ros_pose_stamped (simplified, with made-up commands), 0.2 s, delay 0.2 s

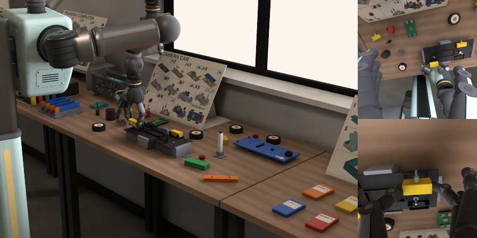R 408 -9 871, -1 3 -100, -26 96 3, 43, tips 0 -31 144, 23 81 144, 0 29 146, -23 81 144. L 551 101 1133, 0 0 -100, 0 -100 0, 126, tips 0 76 145, 23 -74 147, 0 -74 147, -23 -74 147. Base. Camera -439 -1987 1623, 44 83 -33, 88 -47 0
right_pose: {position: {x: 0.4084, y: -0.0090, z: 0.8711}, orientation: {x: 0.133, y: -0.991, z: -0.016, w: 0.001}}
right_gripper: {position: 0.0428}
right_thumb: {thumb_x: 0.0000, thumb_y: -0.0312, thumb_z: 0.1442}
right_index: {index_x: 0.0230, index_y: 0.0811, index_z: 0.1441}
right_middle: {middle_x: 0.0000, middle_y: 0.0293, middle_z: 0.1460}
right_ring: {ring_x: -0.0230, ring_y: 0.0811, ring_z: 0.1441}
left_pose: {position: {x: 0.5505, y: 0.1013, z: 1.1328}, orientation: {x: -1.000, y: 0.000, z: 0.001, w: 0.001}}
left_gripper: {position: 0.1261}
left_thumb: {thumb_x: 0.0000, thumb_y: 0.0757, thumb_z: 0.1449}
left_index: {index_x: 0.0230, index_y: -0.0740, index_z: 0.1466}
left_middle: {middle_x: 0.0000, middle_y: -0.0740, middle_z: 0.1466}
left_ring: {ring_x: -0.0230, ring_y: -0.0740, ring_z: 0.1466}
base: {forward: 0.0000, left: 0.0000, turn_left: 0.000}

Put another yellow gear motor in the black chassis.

right_pose: {position: {x: 0.4084, y: -0.0102, z: 0.8685}, orientation: {x: 0.133, y: -0.991, z: -0.010, w: 0.001}}
right_gripper: {position: 0.0278}
right_thumb: {thumb_x: 0.0000, thumb_y: 0.0030, thumb_z: 0.1306}
right_index: {index_x: 0.0230, index_y: 0.0807, index_z: 0.1443}
right_middle: {middle_x: 0.0000, middle_y: -0.0191, middle_z: 0.1204}
right_ring: {ring_x: -0.0230, ring_y: 0.0807, ring_z: 0.1443}
left_pose: {position: {x: 0.5506, y: 0.1011, z: 1.1328}, orientation: {x: -1.000, y: 0.000, z: 0.001, w: 0.001}}
